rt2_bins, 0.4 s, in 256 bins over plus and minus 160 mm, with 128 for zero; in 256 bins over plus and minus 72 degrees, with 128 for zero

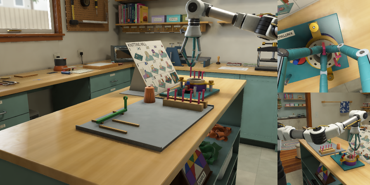R 558 -580 145, 4 -6 -100, -87 -49 0, 4, tips 0 -8 199, 8 4 199, -7 4 199. Camera 278 780 311, 39 -89 -23, -92 -40 -1

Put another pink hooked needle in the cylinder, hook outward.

0 129 129 124 128 131 127 255 128 128 128 128 128 128 128 128 128
